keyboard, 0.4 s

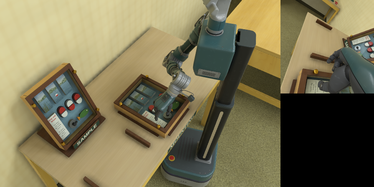R 116 1172 813, -3 100 -3, -83 -4 -56, 35, tips 15 14 124, 15 85 126, 6 44 74, -10 40 66, -21 39 60. Base. Camera 1326, 0 77 63, 100 0 0

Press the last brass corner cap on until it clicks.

> r74 x2 index 0 -1 0
